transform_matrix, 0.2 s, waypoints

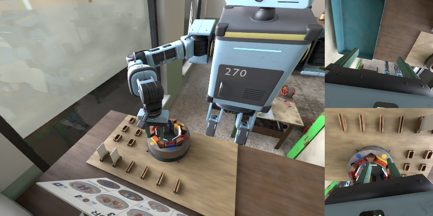R 477 -314 995, 4 1 -100, 25 -97 0, 45. L 529 372 1228, 0 0 -100, 0 -100 0, 110. Base. Camera 840 -101 1474, -71 -33 -63, -39 92 -5
right matrix: 0.968 0.247 0.038 0.477 0.246 -0.969 0.006 -0.314 0.039 0.003 -0.999 0.995; gripper: 0.045
left matrix: 1.000 -0.001 -0.001 0.529 -0.001 -1.000 -0.004 0.372 -0.001 0.004 -1.000 1.228; gripper: 0.110
base: 0.000 0.000 0.000

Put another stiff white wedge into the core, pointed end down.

right matrix: 0.831 0.556 0.026 0.505 0.556 -0.831 0.016 -0.352 0.030 0.001 -1.000 0.994
left matrix: 1.000 0.000 0.000 0.530 0.000 -1.000 -0.001 0.371 0.000 0.001 -1.000 1.229
